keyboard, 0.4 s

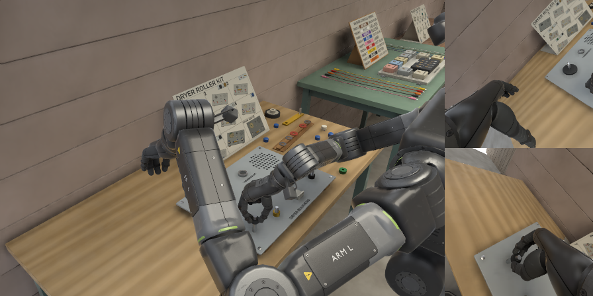R 88 698 759, 0 100 0, -98 0 21, 15, tips 15 31 124, 24 59 125, 6 62 125, -10 43 56, -22 42 51. L -106 470 631, 0 100 0, 58 0 -81, 96, tips 15 12 123, 21 -106 124, 4 -106 125, -13 -107 122, -28 -104 102. Base. Camera 774, 0 52 85, 100 1 0

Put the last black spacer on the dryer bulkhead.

R> f24 x15 thumb -1 1 0
